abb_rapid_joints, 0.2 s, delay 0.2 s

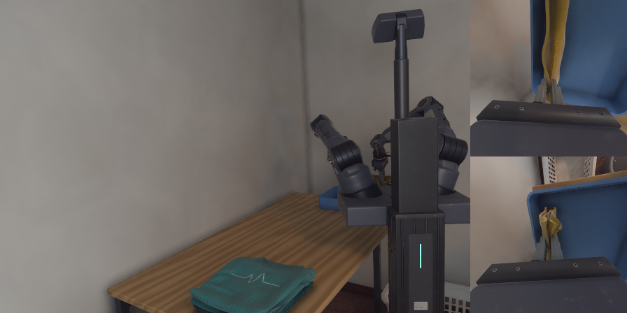R joints -4 62 22 80 112 -56 0, 589 -74 914, 24 -14 -96, -83 48 -28, 8. L joints 4 69 21 55 -43 50 -95, 690 107 913, 25 -14 -96, -83 48 -28, 7. Torso joints 591. Base. Camera -1513 436 1404, 98 14 -15, 13 -99 -8
T_ROB_R: MoveAbsJ [-3.5,61.7,22.1,80.4,112.0,-55.5,-0.2], vmax, fine, tool0;
T_ROB_R: g_MoveTo 8.3;
T_ROB_L: MoveAbsJ [3.9,68.6,21.4,55.4,-42.7,50.3,-94.8], vmax, fine, tool0;
T_ROB_L: g_MoveTo 7.4;
Set_torso [590.9];
Set_base [0.0,0.0,0.0];

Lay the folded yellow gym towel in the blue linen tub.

T_ROB_R: MoveAbsJ [-7.0,62.8,19.0,86.0,106.8,-52.1,10.2], vmax, fine, tool0;
T_ROB_R: g_MoveTo 4.2;
T_ROB_L: MoveAbsJ [7.4,65.3,19.8,66.3,-44.7,40.8,-92.5], vmax, fine, tool0;
T_ROB_L: g_MoveTo 6.3;
